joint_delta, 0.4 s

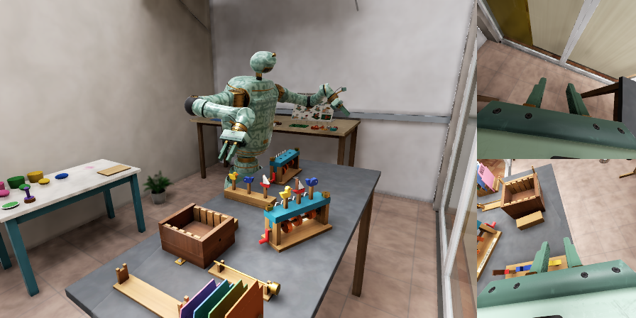R joints 92 97 -87 106 80 -112 -43, 373 -691 175, -1 -72 -69, -100 -1 2, 28. L joints 66 60 -42 124 78 -108 -87, 574 325 221, 69 11 -71, 18 -98 2, 40. Torso joints 234. Base. Camera 1029 -1493 503, -56 77 -31, 81 58 -4

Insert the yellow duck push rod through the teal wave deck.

R500500499497498505496500 L502498498501501495503500 B521557499
